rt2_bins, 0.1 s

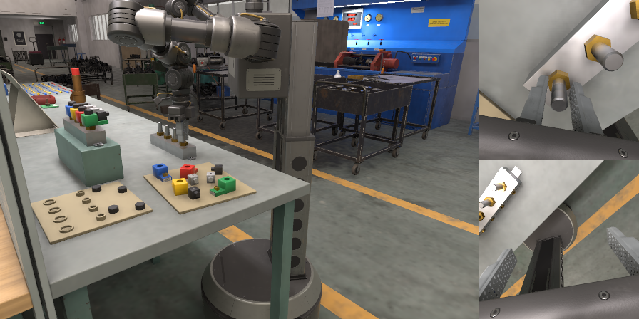R 334 -194 1163, 0 0 -100, 0 -100 0, 110. L 322 106 919, 0 0 -100, -43 -90 0, 27. Base. Camera 269 1306 1253, -12 -94 -33, -99 13 0

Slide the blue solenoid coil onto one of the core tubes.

0 128 128 128 128 128 128 0 128 128 132 128 128 128 192 128 128 128
